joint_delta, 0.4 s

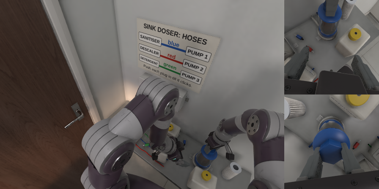R joints -9 42 21 89 1 28 -37, 481 -123 192, 1 1 -100, -71 71 0, 41. L joints -18 16 45 120 -36 -41 -2, 364 2 236, 37 -53 -76, -82 -57 -1, 94. Torso joints 837. Base. Camera 16 41 936, 62 35 -71, 49 -87 0

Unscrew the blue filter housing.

R500491508507492488014490 L499500500500502500500500 B500500500
